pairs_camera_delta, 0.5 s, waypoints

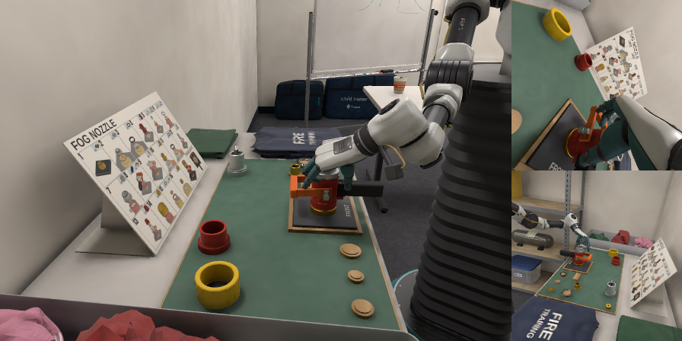R 164 32 794, 0 60 80, -100 -6 5, 68, tips 15 -1 126, 20 97 127, 4 67 118, -10 40 66, -21 39 60. Base. Camera 490, -2 -91 -42

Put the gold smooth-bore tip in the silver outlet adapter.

position x=+0 y=+0 z=+0 grip=+28 thumb thumb_x=+0 thumb_y=-11 thumb_z=-3 index index_x=+4 index_y=+10 index_z=-3 middle middle_x=+2 middle_y=+39 middle_z=+7 ring ring_x=+0 ring_y=+0 ring_z=+0 little little_x=+0 little_y=+0 little_z=+0 | base forward=+0 left=+0 turn_left=+0.0
